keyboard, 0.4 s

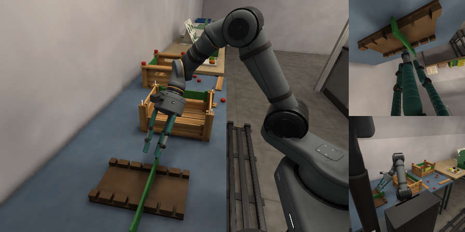R -55 446 442, -30 73 -62, 94 35 -5, 40. Base. Camera 1361, 2 56 83, 100 -3 0

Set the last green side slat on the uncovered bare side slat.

> a10 f15 s65 k6 e5 l14
